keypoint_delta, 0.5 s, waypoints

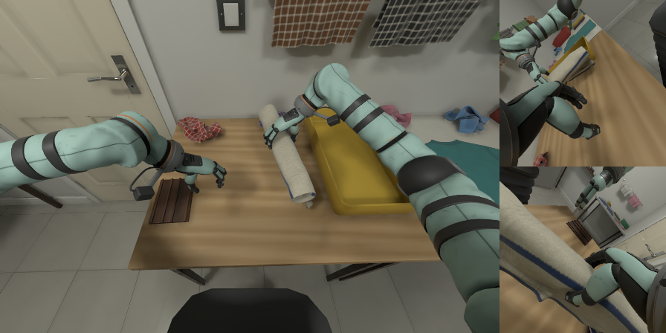R 97 397 405, 0 100 0, -99 0 -16, 51, tips 13 10 104, 18 73 105, 4 74 105. L -103 381 240, 0 100 0, -94 0 -34, 43, tips 13 -11 105, 18 -67 106, 3 -67 106. Base. Head 0 43. Camera 542, 0 78 62, 100 0 0

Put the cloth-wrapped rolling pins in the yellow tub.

R527488523486500490514500508t501520497i500486499m500492499 L500500500504500501496500498t500500500i500500500m500500500 B500500500
